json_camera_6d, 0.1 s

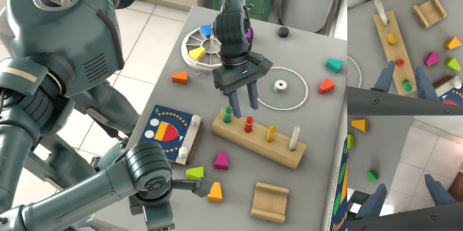R -28 198 925, 5 57 82, 22 79 -57, 72. L 170 -18 1152, 23 83 52, -86 42 -29, 39. Base. Camera 1830, -1 -58 -82
{"right": {"position": [-0.028, 0.198, 0.925], "rotation": [0.973, -0.213, 0.087, 0.224, 0.791, -0.569], "gripper": 0.072}, "left": {"position": [0.170, -0.018, 1.152], "rotation": [0.452, 0.380, -0.807, -0.863, 0.416, -0.288], "gripper": 0.039}, "base": [0.000, 0.000, 0.000]}

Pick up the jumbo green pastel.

{"right": {"position": [-0.028, 0.198, 0.925], "rotation": [0.973, -0.213, 0.087, 0.224, 0.791, -0.570], "gripper": 0.072}, "left": {"position": [0.145, -0.029, 1.160], "rotation": [0.453, 0.383, -0.805, -0.863, 0.415, -0.288], "gripper": 0.039}, "base": [0.000, 0.000, 0.000]}
